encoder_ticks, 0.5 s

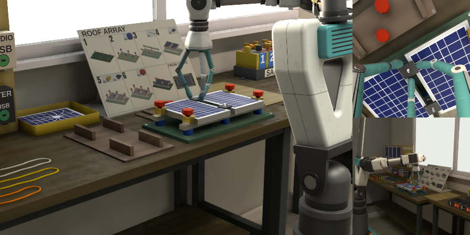R joints 110 42 -103 88 -80 86 15, 587 -161 63, 0 0 -100, -86 -51 0, 34, tips 0 -26 199, 17 9 198, -22 13 199. Torso joints 256. Base. Camera -685 1087 525, 71 -64 -29, -67 -74 0
3304,2521,876,3054,1137,3031,2219,34,0,-26,199,17,9,198,-22,13,199,256,0,0,2048

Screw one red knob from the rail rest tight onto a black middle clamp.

3307,2520,877,3052,1139,3034,2218,45,0,-28,199,24,14,199,-25,15,199,256,0,0,2048
